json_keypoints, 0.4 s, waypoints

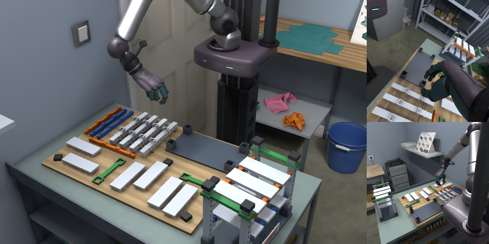R 452 -51 213, -21 -1 -98, -4 100 0, 27, tips 15 26 124, 23 68 125, 6 68 125, -10 40 66, -22 39 60. Base. Camera 1461 785 969, -68 -49 -55, -57 82 -2
{"arm": {"points": [477.7, -50.1, 330.1, 453.5, -74.3, 212.7, 451.5, -27.7, 212.8], "thumb": [15.1, 26.1, 124.5], "index": [23.5, 67.7, 125.0], "middle": [5.9, 67.7, 125.0], "ring": [-10.0, 39.9, 66.1], "little": [-21.7, 39.2, 59.6]}, "base": [0.0, 0.0, 0.000]}

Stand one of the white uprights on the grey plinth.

{"arm": {"points": [477.8, -50.2, 229.3, 453.6, -74.7, 112.0, 451.7, -27.7, 112.0], "thumb": [15.1, 25.7, 124.8], "index": [23.5, 67.9, 125.1], "middle": [5.9, 67.9, 125.1], "ring": [-10.1, 40.4, 66.0], "little": [-21.2, 39.2, 60.1]}, "base": [-0.1, 0.1, 0.000]}
